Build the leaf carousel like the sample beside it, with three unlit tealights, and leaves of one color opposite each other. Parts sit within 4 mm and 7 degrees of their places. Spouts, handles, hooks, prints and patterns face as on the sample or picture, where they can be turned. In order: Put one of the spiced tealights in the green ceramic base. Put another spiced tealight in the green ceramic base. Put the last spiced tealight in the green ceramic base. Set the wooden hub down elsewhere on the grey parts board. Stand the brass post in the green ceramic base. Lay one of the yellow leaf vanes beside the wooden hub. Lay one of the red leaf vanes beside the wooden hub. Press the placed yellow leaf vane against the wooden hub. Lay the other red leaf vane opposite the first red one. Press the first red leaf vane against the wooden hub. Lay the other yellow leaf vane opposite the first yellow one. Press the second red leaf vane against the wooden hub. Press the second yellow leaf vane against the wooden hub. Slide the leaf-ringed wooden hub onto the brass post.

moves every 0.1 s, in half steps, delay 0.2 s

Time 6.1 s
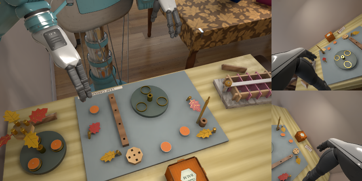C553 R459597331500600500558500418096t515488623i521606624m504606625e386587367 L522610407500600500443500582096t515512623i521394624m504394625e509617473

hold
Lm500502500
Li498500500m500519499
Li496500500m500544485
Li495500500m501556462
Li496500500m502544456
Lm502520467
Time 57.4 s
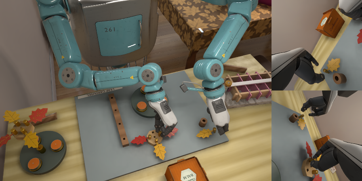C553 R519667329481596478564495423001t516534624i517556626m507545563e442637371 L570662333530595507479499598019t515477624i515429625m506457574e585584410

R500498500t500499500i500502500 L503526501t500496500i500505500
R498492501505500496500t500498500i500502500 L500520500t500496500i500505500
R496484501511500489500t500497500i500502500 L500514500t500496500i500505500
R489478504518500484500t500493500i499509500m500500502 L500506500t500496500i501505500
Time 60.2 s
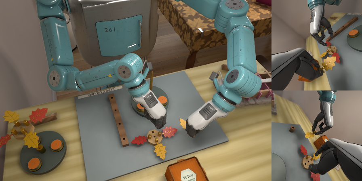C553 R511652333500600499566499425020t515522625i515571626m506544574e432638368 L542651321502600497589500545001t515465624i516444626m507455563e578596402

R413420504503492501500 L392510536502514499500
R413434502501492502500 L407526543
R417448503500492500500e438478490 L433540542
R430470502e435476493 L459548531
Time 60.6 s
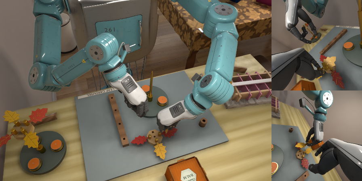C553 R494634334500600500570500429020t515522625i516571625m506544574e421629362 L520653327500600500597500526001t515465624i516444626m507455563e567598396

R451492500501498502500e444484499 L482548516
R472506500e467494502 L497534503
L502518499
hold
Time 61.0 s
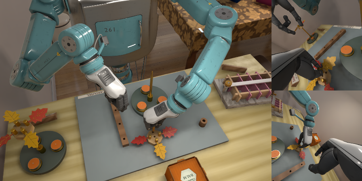C553 R481629335500600500572500431020t515522625i516571625m506544574e408625361 L513662332500600500596500526001t515465624i516444626m507455563e569601397

hold
R500500500
hold
L500502500501498504500
L500504500503496507500
hold
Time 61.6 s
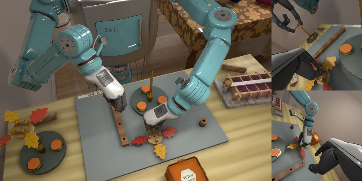C553 R480630335500600500573500431020t515522625i516571625m506544574e406625361 L513663332500600500596500526001t515465624i516444626m507455563e569603397

L500504500
L500506500
L500506500
L500506500
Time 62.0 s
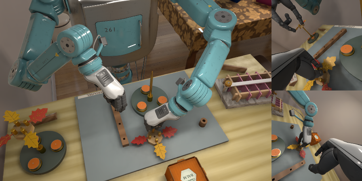C553 R480630335500600500572500431020t515522625i516571625m506544574e406625361 L513664332497600501596503528001t515465624i516444626m507455563e569604398

L500506500
hold
L500504500
L500506500
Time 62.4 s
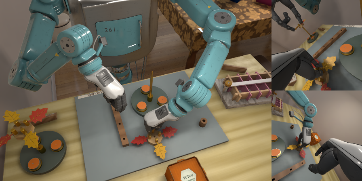C553 R480630335500600500572500431020t515522625i516571625m506544574e406625361 L513665332497600501596503528001t515465624i516444626m507455563e569605398

L500508500
hold
hold
hold
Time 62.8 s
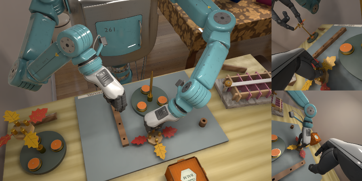C553 R480630335500600500572500431020t515522625i516571625m506544574e406625361 L513666332497600501596503528001t515465624i516444626m507455563e569605398

L501500502t500494498i501505498
Lt501500500i500501500
Lt500501500i500499500
L500498500t500502500i500499500
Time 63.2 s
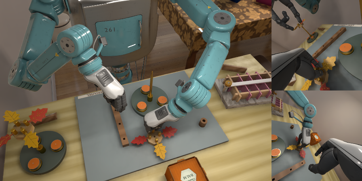C553 R480630335500600500572500431020t515522625i516571625m506544574e406625361 L513666332497600501596503528001t515465624i516443626m507455563e569606398

L502492499t500502500i500498500
L504484500t500503500i499497500e504484500
L512478502499500498500t500508500i499491500m500500502
L519478505499500496500t500510500i499488500m500501507
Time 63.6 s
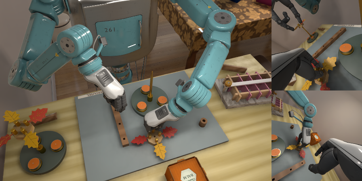C553 R480630335500600500572500431020t515522625i516571625m506544574e406625361 L513665332497600501596503528004t515468625i516441626m507455563e569605398

L524486508499500496500t500508500m500500505
L526494507499500496500m500500503
L515502505m500501504
L505506502
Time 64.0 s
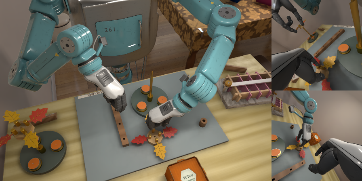C553 R480630335500600500572500431020t515522625i516571625m506544574e406625361 L517661333499600500596501528019t515477625i515430626m507456569e572602399

L500510500m499500505
L502512499m499500502
L500514500i500501499m500499502
L503516501
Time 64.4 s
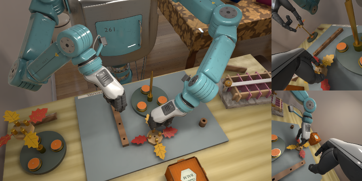C553 R480630335500600500572500431020t515522625i516571625m506544574e406625361 L518662334500600500596500528020t515478625i515428626m506457573e574602400

L503518501
L503518501
L503520501i501502500
L503520501
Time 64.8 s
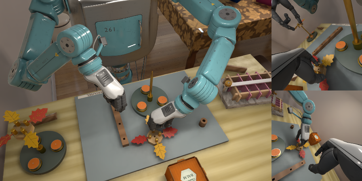C553 R480630335500600500572500431020t515522625i516571625m506544574e406625361 L519665334499600500596501528021t515478625i515428625m507456574e573603400

L504524500
L505528502
L506530504
hold
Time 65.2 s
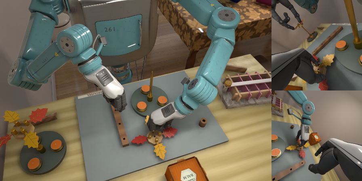C553 R480630335500600500572500431020t515522625i516571625m506544574e406625361 L518666333498600499596502528021t515478625i515429625m507456574e573605400

hold
Li500501502
L508522503t500505500i500494502
L506508504t500511500i500487502
L503492503504496494500t500516500i501479501e501478497
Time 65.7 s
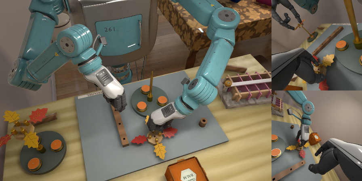C553 R480630335500600500572500431020t515522625i516571625m506544574e406625361 L518666333497600498596503528020t515478625i515429625m507456574e573605400

L500470500503486497500t500517500i501473499
L496446495501472497500i501479498
L493430492499452498500i500496499
L490436485499442498500i499505500
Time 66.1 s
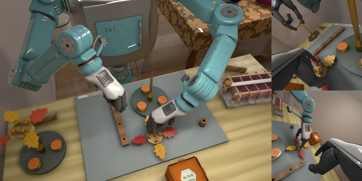C553 R480630334500600500572500431020t515522625i516571625m506544574e406625361 L519661334499600500594501535049t515495625i516405626m507456574e575601401

L483462479500448500500e493438498
L482498477501454502500e479456489
L486534480501452502500
L489554487500452500500i500501500
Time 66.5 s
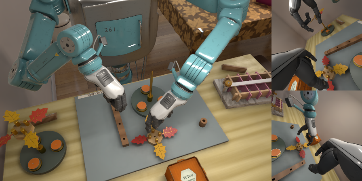C553 R480630335500600500572500431020t515522625i516571625m506544574e406625361 L516651330500600500575500567052t515499625i515407625m507456574e576588402

L493556494500464500500
L497542497501478502500
L500522500501488502500
L500508500
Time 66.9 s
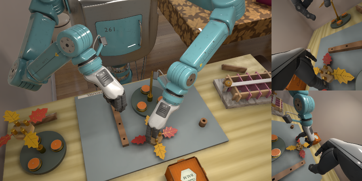C553 R480630335500600500572500431020t515522625i516571625m506544574e406625361 L514661328500600500552500585052t515499625i515408625m507456574e570584399

hold
L500500500
L500500500i500502500
L502516499t500497500i500505500e494502496
L502534499i500505500
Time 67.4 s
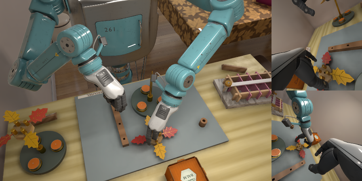C553 R480630335500600500572500431020t515522625i516571625m506544574e406625361 L514663328500600500550500587052t515499625i515408625m507456574e570585398

L499542498t500497500i500505500
L500538500t500497500i500505500
L500530500t500497500i500505500
L500522500t500497500i500505500
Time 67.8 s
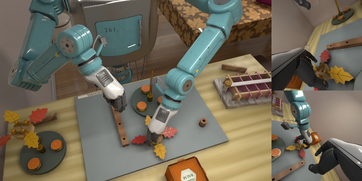C553 R480630335500600500572500431020t515522625i516571625m506544574e406625361 L514669327500600500550500587047t515497625i515413625m507456574e568587397

L500512500t500497500i500505500
Lt500497500i500505500
Lt500497500i500505500
Lt500497500i500505500
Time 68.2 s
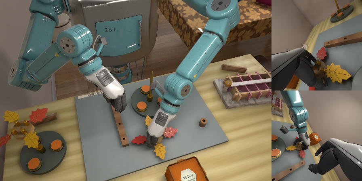C553 R480630335500600500572500431020t515522625i516571625m506544574e406625361 L514673327500600500550500587041t515493625i515419625m507456574e568590396

Lt500497500i500501500
Lt500501500
Lt501494500i501507499m500500499
Lt501486499i501516498m500500497
Lt501478497i502522495
Li502520496m500500497
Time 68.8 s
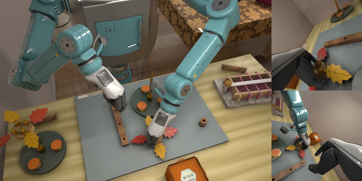C553 R480630335500600500572500431020t515522625i516571625m506544574e406625361 L514673327500600500550500587036t515491625i515423625m507456574e568590396

Lt501477497i502521495m500500497
Li503521495m500500497
L500482500m500500497
L500456500m500500497
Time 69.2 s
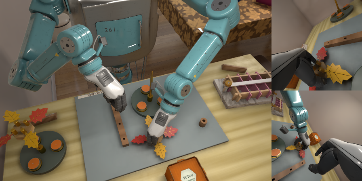C553 R480630335500600500572500431020t515522625i516571625m506544574e406625361 L514673327500600500550500587034t515489624i515425625m507456570e568590396

L506422504499498498500e515446516
L513396512m500500497e523430525
L521382522500498500500e534426538
L528382534m500500497e545434549
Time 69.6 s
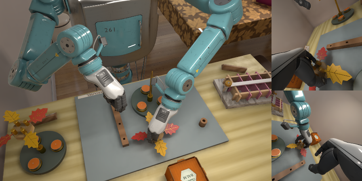C553 R480630335500600500572500431020t515522625i516571625m506544574e406625361 L515665328500600500549500587034t515490625i516425625m507456567e569585398

L532388550e550438560
L533394562502498499500e548438567
L526404578e546444574
L514412591e541448576
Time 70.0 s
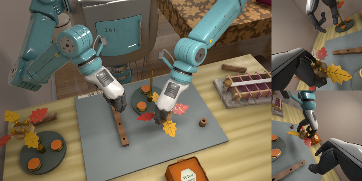C553 R480630334500600500572500431020t515522625i516571625m506544574e406625361 L520640335500600499548501588034t515489625i516425625m507456564e578570408

L493430602e531454572
L468444603500498500500e515454561
L449472593e497460536
L440498577503498501500e480466510
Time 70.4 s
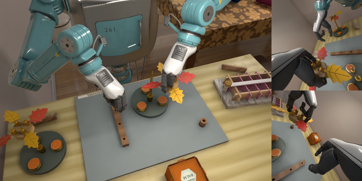C553 R481630335500600500573500431020t515522625i516571625m506544574e406625361 L523622353500600499547501588034t515489625i516425625m507456563e586559423

L454524548
L476538520
L493530505
hold
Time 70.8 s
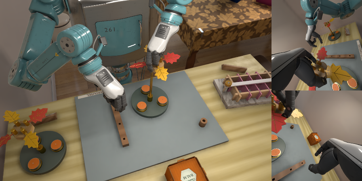C553 R480630335500600500572500431020t515522625i516571625m506544574e406625361 L513620369500600499546500589034t515489625i516425625m507456563e584552427

L500502500
hold
hold
hold
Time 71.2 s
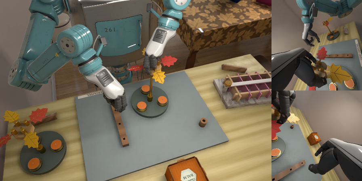C553 R480630335500600500572500431020t515522625i516571625m506544574e406625361 L512624370500600500546500589034t515489625i516425625m507456563e584553425

Lt503477497m500499499
L499502498
L499504496500498500500
L499504496
L499504498
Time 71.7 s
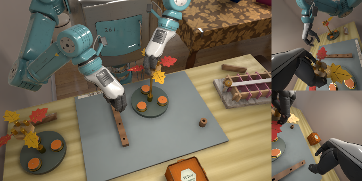C553 R480630335500600500572500431020t515522625i516571625m506544574e406625361 L512625369500600500546500589034t516489625i516425625m507455562e584553425

L500506500
L500508500
L500510500
L500510500
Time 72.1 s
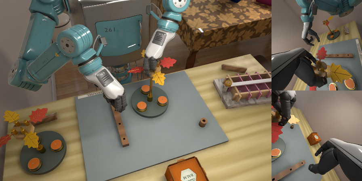C553 R480630335500600500572500431020t515522625i516571625m506544574e406625361 L511626369500600500545500589034t516489625i516425625m507455562e583554424

L501510502
L500510500
L500510500
L500510500
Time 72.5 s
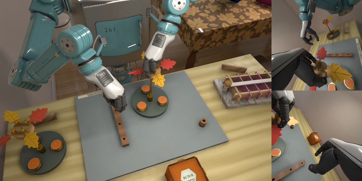C553 R480630335500600500572500431020t515522625i516571625m506544574e406625361 L512628369500600500545500589034t516489625i516425625m507455562e583555423

L500510500
L500510500
L500510500
L500510500
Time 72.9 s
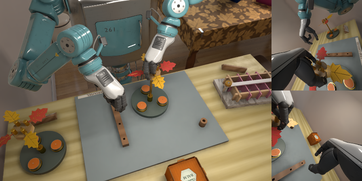C553 R480630335500600500572500431020t515522625i516571625m506544574e406625361 L512630369500600500545500589034t516489625i516425625m507455562e584556422

L500508500
Lt501477497
hold
hold
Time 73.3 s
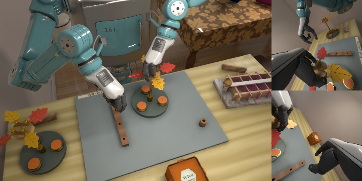C553 R480630335500600500572500431020t515522625i516571625m506544574e406625361 L512632369500600500545500589034t516489625i516425625m507455562e584557422

L500500500t500486499i501513498
Lt500498500i500502500e496492501
Lt500501500i500499500
L500500500t500502500i500499500
Lt500502500i500498500
L500496500t500502500i500498500
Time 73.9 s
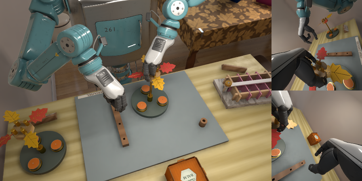C553 R480630335500600500572500431020t515522625i516571625m506544574e406625361 L511632369500600500545500589036t516491625i516424625m507455562e583556422

L500478500t500507500i500489500m500501503
L502456499t500506500i500489500m500502507
L510436498t500503500m500502508
L523422497t500499500m500501507
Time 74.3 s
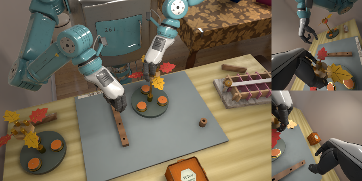C553 R480630335499600500572500431020t515522625i516571625m506544574e406625361 L511630369500600500545500589041t516494625i515420626m507455563e583555423

L554426496m500499505
L585438492m500499504
L606454490e553532563
L611468488e547536559
